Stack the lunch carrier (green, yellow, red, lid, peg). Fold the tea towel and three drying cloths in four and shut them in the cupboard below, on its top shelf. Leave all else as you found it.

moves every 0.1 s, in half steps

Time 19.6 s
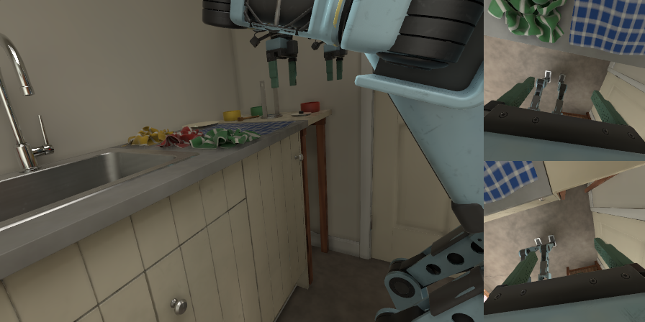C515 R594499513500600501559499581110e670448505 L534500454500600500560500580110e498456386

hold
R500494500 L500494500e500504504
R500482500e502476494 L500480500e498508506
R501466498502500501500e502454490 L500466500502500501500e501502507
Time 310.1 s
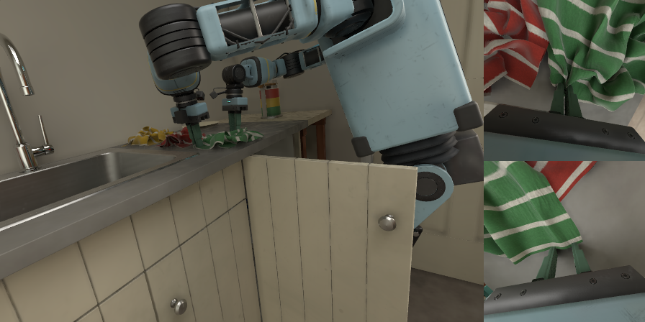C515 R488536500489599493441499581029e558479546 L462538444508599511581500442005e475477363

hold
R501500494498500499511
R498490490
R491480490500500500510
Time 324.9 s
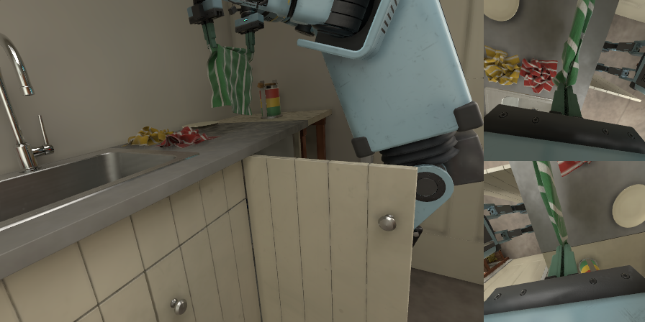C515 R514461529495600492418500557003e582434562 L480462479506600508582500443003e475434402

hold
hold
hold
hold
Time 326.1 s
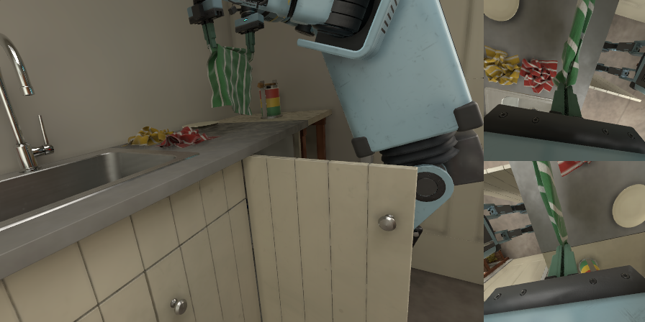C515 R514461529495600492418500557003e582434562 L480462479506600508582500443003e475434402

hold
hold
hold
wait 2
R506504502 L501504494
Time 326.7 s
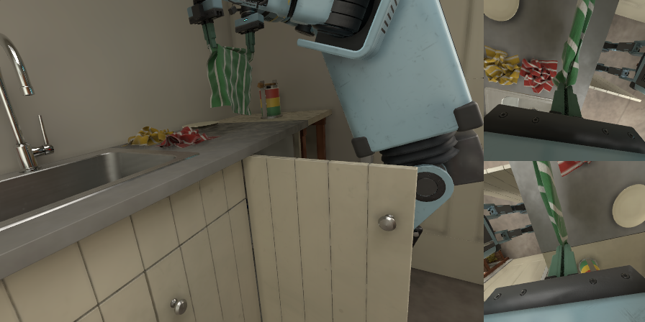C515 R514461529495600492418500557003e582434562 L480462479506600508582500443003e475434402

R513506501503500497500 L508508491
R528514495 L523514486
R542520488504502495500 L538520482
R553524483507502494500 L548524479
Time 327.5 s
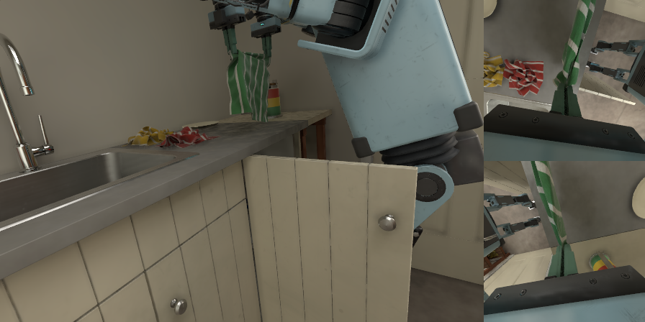C515 R532469522498600498418500557003e592436568 L498470472505600508582500443003e474436396

R549530482 L547532481e499500491
R538538488502500496500 L534540486e496512498
R524542495502500496500 L523542492e496514500
R513546501 L512546498e494518499
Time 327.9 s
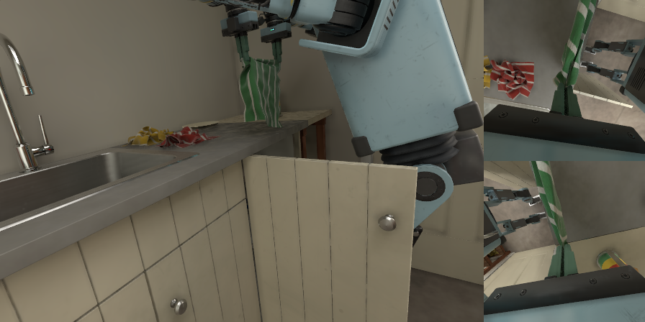C515 R540476519500600500418500557003e595438570 L506478470505600508582500443003e473438395

R504546506 L501546503e494522504
R495542511 L491542507
R488542517503500497500 L484542513
R481542520 L478542517
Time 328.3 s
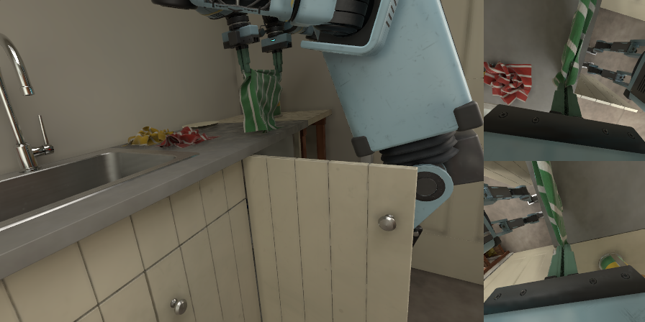C515 R540484520501600500418500557003e595442571 L505486471506600508582500443003e472443397

R477540523503500497500 L475540518
R477540523 L474538519
R477540523 L474538519
R477540523503500497500 L474540519
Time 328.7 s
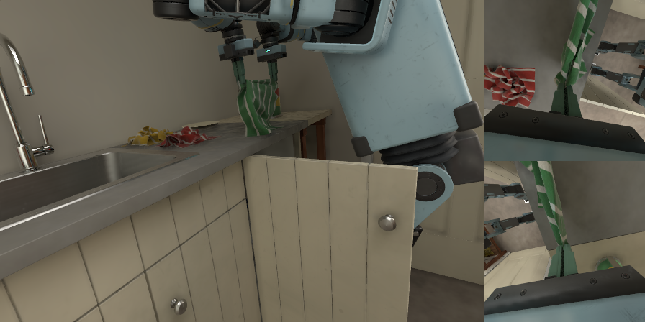C515 R534493525502600501418501557003e593447572 L500495476506600508582499443003e471447399

R477538523505500498500 L473540517
R475538522 L473538517499500502500
R475540522503502497500 L475538518
R477540523 L474540519e499514513
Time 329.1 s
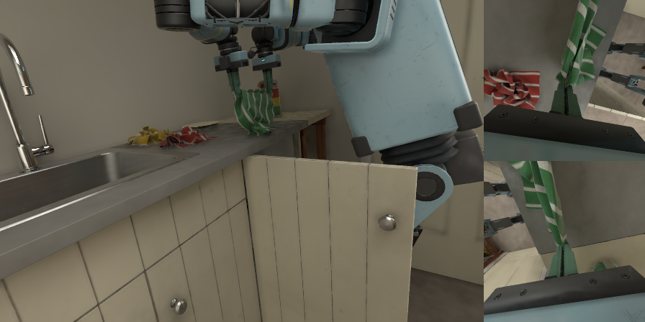C515 R529501530503600503418501557003e590451571 L495502480506600507582500443003e471452402

R477540523505500498500 L472540519
R476540525 L472538519
R476538525 L472536519
R475540524503500497500e485512494 L470538520
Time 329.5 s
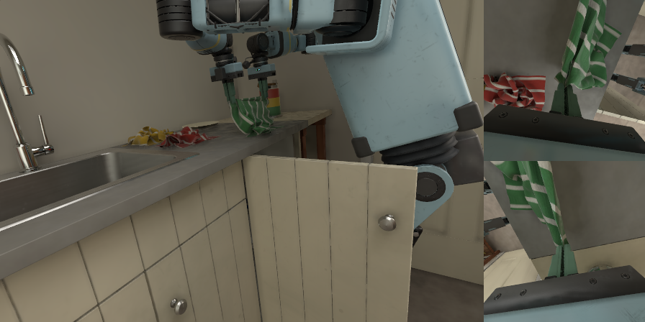C515 R524508534504600505418500557003e588455571 L490509484506600508582500443003e471456405

R472538525 L467538521
R471538527 L465538520
R471540527503502499500 L467540521
R470538529 L466538523
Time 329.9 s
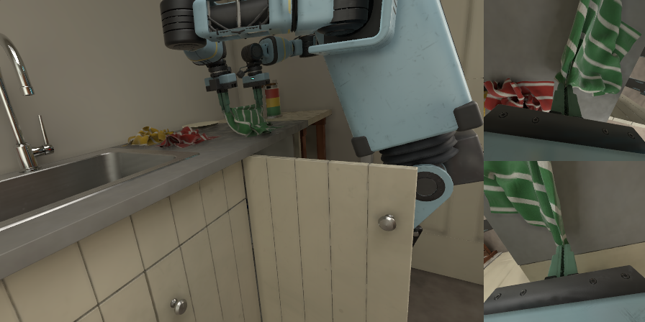C515 R517516539505600506418501557003e584458569 L483518490506600507582499443003e471460409

R469538528505500498500 L465538522
R469540528 L465538520
R469540526 L465538520
R471536527503500499500 L465536520
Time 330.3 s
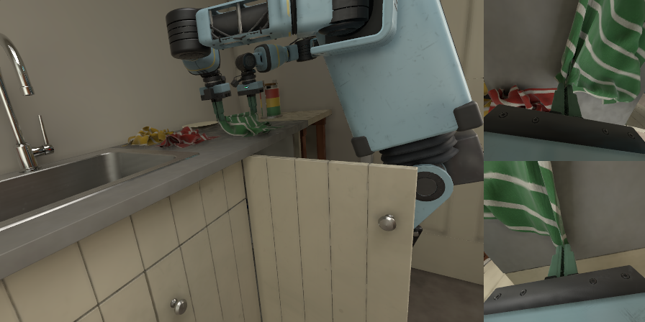C515 R510524544506600507418501557003e579462566 L476525495506600507582499443003e473464414

R474534526 L468534519
R477530523 L471528516
R481524520 L475524513
R483520519e483502488 L478520510e504504515
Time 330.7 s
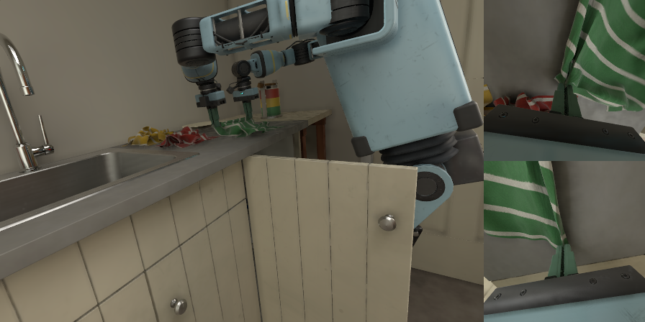C515 R505530548506600507418501557003e575466564 L471531499506600508582500443003e474468418

R487516516 L481516509
R491512511 L485510504
R496508509 L491508501
R499506506
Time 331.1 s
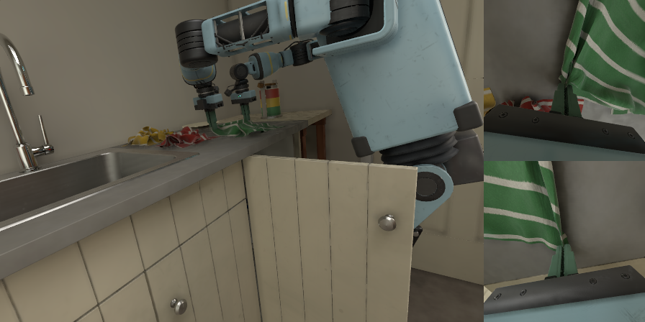C515 R502532550506600508418501557003e573466563 L469533501506600508582500443003e475468421

hold
hold
hold
hold
hold
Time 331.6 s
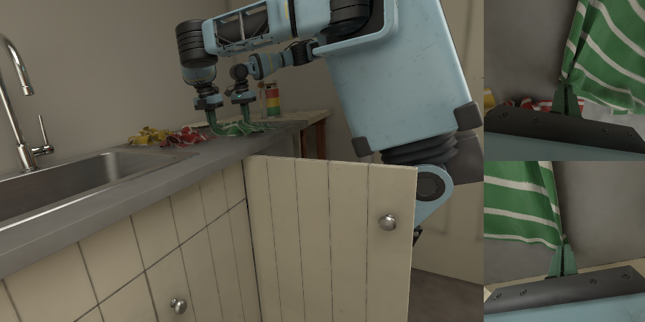C515 R502532550506600508418501557003e573466563 L469533501506600508582500443003e475468421

L494510498
L496516498
L498520499
L498518499
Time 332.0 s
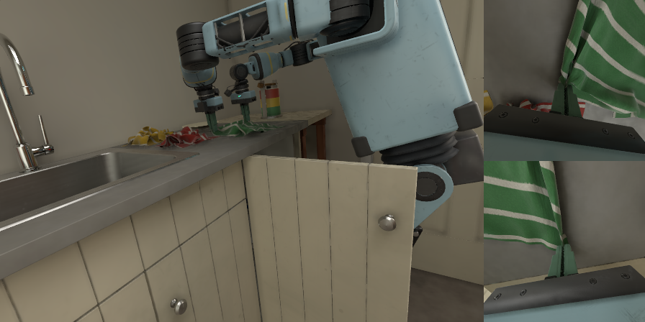C515 R502532550506600508418501557003e573466563 L468536501506600508582500443003e475470421

L499514497
R501502503503502499500
hold
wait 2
L497506497
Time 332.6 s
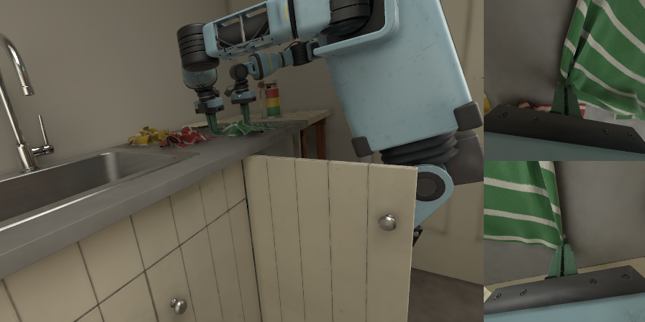C515 R502532550506599508418500557003e573466563 L469537501505600508582500443003e476470421

L497508497
L497508497
L496508498499500502510
L496508500499500502507
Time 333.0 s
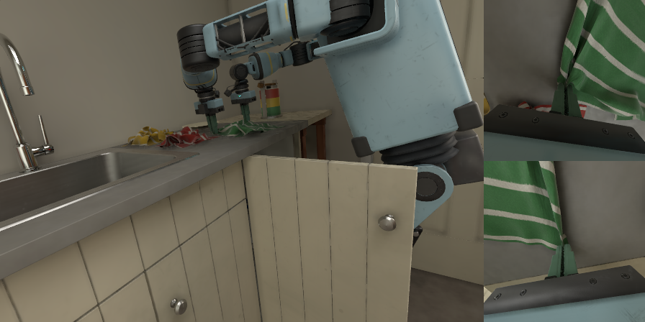C515 R502532550506599508418500557003e573466562 L468537501505600508582500443006e476471421

L493506501500500500511
L494502504
L493502506500500500508
L495502507
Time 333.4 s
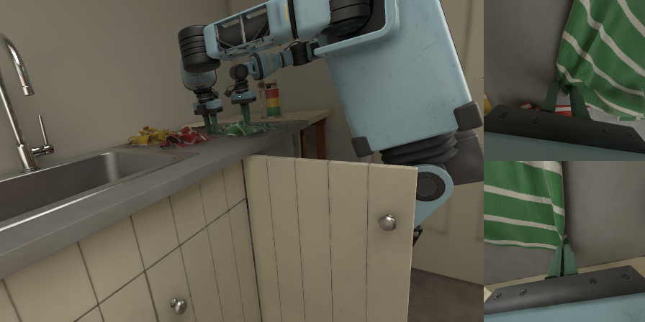C515 R502532551506599509418500558003e573466562 L467538502505600508582500443024e476471422

L494502504500500500506
L494502504
L494504504500500500507
L493504506
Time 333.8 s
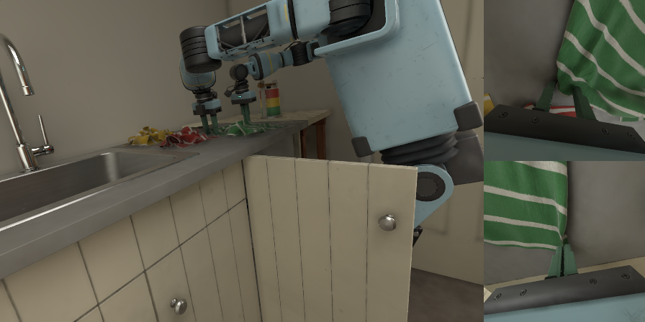C515 R502532551506599509418500558003e573466562 L466538503505600508582500443037e477471424

L493504506500500500506
L493504506
L494506504500500500507
L494506504
